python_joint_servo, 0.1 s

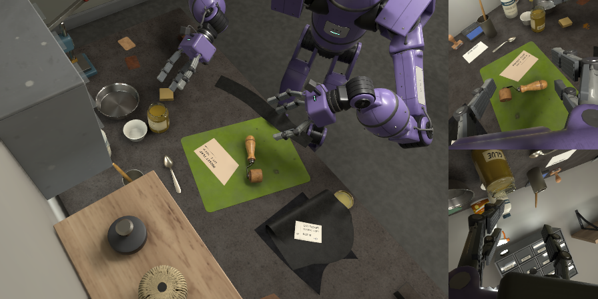R joints 4 70 28 136 26 -57 -87, 568 -410 181, 93 -14 -35, 33 74 58, 73. L joints 77 43 -20 115 -106 78 0, 586 -63 208, 29 -73 -61, -93 -37 0, 100. Torso joints 421. Camera 1301 -9 1148, -50 -14 -85, -39 92 8
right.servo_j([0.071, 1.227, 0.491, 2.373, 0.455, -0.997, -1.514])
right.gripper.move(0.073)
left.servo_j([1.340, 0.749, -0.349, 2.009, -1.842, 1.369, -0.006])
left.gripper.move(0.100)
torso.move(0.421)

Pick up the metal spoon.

right.servo_j([0.266, 1.273, 0.337, 2.304, 0.510, -1.081, -1.373])
right.gripper.move(0.063)
left.servo_j([1.339, 0.749, -0.348, 2.009, -1.840, 1.368, -0.007])
